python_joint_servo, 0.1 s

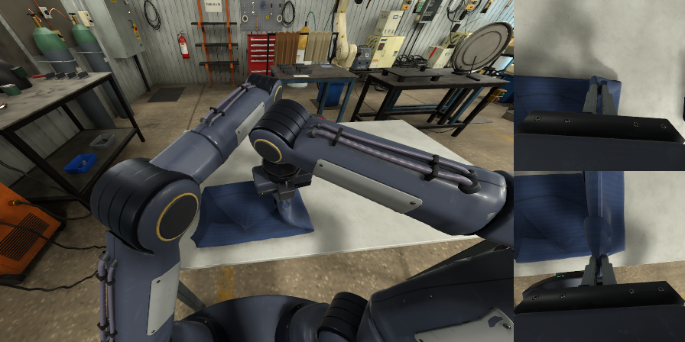R joints -37 2 15 99 -30 92 48, 320 -98 1000, 25 -16 -95, 3 -98 17, 8. L joints -54 44 -25 53 -5 74 38, 540 -96 1001, 38 -15 -91, 3 -98 18, 7. Torso joints 318. Base. Camera 54 -7 1338, 73 -8 -68, -10 -99 0
right.servo_j([-0.640, 0.042, 0.254, 1.729, -0.529, 1.614, 0.836])
right.gripper.move(0.008)
left.servo_j([-0.945, 0.762, -0.443, 0.925, -0.079, 1.293, 0.659])
left.gripper.move(0.007)
torso.move(0.318)
base.move(0.000, 0.000, 0.000)

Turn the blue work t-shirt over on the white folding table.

right.gripper.move(0.007)
left.servo_j([-0.946, 0.763, -0.443, 0.925, -0.079, 1.292, 0.661])
left.gripper.move(0.004)
base.move(-0.002, 0.040, 0.000)
